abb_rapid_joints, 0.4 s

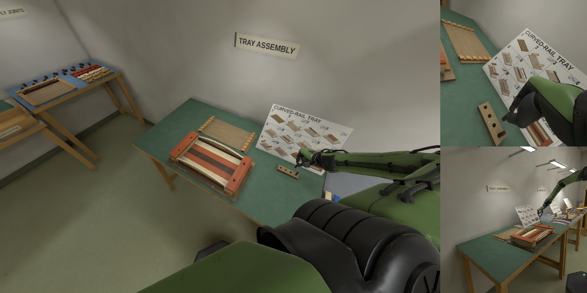R joints -51 84 89 -14 103, 342 -577 128, 4 -2 -100, 91 -42 5, 0, tips 15 35 124, 17 56 126, 6 43 66, -10 38 58. Torso joints 904. Base. Head -23 52. Camera 119 -30 793, 57 -24 -78, -39 -92 0
MoveAbsJ [-51.3,83.8,88.5,-13.9,103.0], vmax, fine, tool0;
g_MoveTo 0.0;
Set_thumb [15.2,35.1,124.3];
Set_index [16.6,55.5,125.9];
Set_middle [6.2,43.4,66.2];
Set_ring [-9.8,37.7,58.5];
Set_torso [904.4];
Set_base [0.0,0.0,0.0];
Set_head [-22.9,51.5];

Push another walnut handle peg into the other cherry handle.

MoveAbsJ [-51.2,83.9,88.6,-14.0,103.0], vmax, fine, tool0;
Set_thumb [16.6,41.7,122.3];
Set_index [17.3,48.2,123.2];
Set_middle [6.1,43.4,66.5];
Set_ring [-9.8,38.2,58.3];
Set_torso [903.3];
Set_base [5.0,0.0,0.6];
